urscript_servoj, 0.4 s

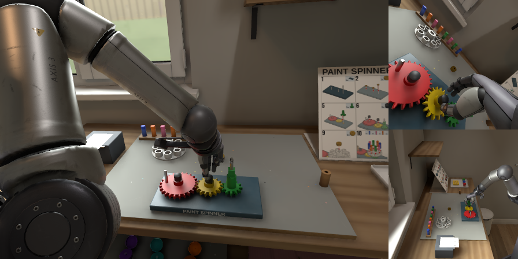R joints 143 -9 -62 139 113 -42 -108, 311 -406 87, 0 0 -100, 80 -60 0, 25, tips 12 21 104, 20 58 106, 6 58 105, -8 34 55. Torso joints 694. Base. Camera -146 -245 435, 87 -25 -43, -30 -95 -6
servoj([2.4896, -0.1492, -1.0772, 2.4341, 1.9745, -0.7380, -1.8853])
rq_move(176)
set_thumb([0.012, 0.021, 0.104])
set_index([0.020, 0.058, 0.106])
set_middle([0.006, 0.058, 0.105])
set_ring([-0.008, 0.034, 0.055])
set_torso([0.694])
set_base([0.000, 0.000, 0.0000])

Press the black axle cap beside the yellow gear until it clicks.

servoj([2.4455, -0.1267, -1.0539, 2.4342, 2.0537, -0.7570, -1.9386])
